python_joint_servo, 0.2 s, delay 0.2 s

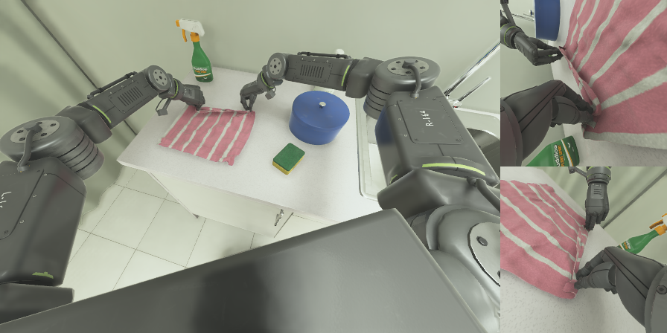R joints 89 37 -104 70 115 -41 -33, 638 -152 941, 1 3 -100, 58 81 3, 0, tips 12 33 106, 21 42 105, 7 43 106, -8 36 47, -18 35 43. L joints 82 14 -94 45 115 -42 -96, 716 39 939, 60 1 -80, 16 98 13, 0, tips 13 -33 106, 20 -44 106, 6 -44 107, -9 -36 47, -18 -35 43. Torso joints 735. Camera 122 -19 1390, 50 -14 -86, -26 -97 0
right.servo_j([1.554, 0.646, -1.811, 1.228, 2.007, -0.719, -0.577])
right.gripper.move(0.000)
right.move_thumb(0.012, 0.033, 0.106)
right.move_index(0.021, 0.042, 0.105)
right.move_middle(0.007, 0.043, 0.106)
right.move_ring(-0.008, 0.036, 0.047)
right.move_little(-0.018, 0.035, 0.043)
left.servo_j([1.437, 0.240, -1.647, 0.784, 2.011, -0.735, -1.676])
left.gripper.move(0.000)
left.move_thumb(0.013, -0.033, 0.106)
left.move_index(0.020, -0.044, 0.106)
left.move_middle(0.006, -0.044, 0.107)
left.move_ring(-0.009, -0.036, 0.047)
left.move_little(-0.018, -0.035, 0.043)
torso.move(0.735)

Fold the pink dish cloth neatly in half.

right.servo_j([1.795, 0.680, -2.008, 1.473, 1.833, -0.630, -0.083])
right.move_thumb(0.015, 0.056, 0.098)
right.move_index(0.017, 0.031, 0.101)
right.move_middle(0.004, 0.033, 0.101)
right.move_ring(-0.009, 0.036, 0.047)
right.move_little(-0.018, 0.034, 0.043)
left.servo_j([1.533, 0.286, -1.698, 0.867, 2.024, -0.797, -1.384])
left.move_thumb(0.014, -0.054, 0.098)
left.move_index(0.018, -0.033, 0.102)
left.move_middle(0.004, -0.033, 0.101)
left.move_little(-0.018, -0.036, 0.043)
torso.move(0.734)
